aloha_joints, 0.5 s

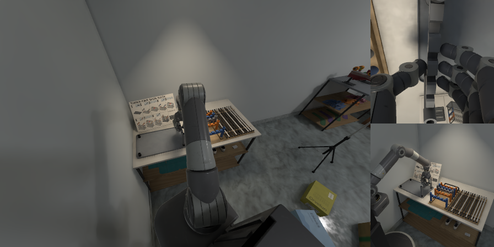R joints 25 52 1 80 -10 57 -117, 656 -250 139, 2 7 -100, 28 96 7, 17, tips 0 -21 176, 30 20 178, 0 20 178, -30 19 178. Torso joints 774. Base. Head -32 45. Camera 9 113 926, 60 -38 -71, -53 -84 0
[0.436, 0.902, 0.012, 1.401, -0.180, 0.988, -2.035, 0.11, 0.000, -0.021, 0.176, 0.030, 0.020, 0.178, 0.000, 0.020, 0.178, -0.030, 0.019, 0.178, 0.774, 0.000, 0.000, 0.000, -0.564, 0.788]

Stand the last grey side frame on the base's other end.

[0.433, 0.856, 0.009, 1.405, -0.194, 1.036, -2.034, 0.14, 0.000, -0.024, 0.176, 0.030, 0.021, 0.178, 0.000, 0.020, 0.178, -0.030, 0.021, 0.178, 0.774, 0.000, 0.000, 0.000, -0.565, 0.789]
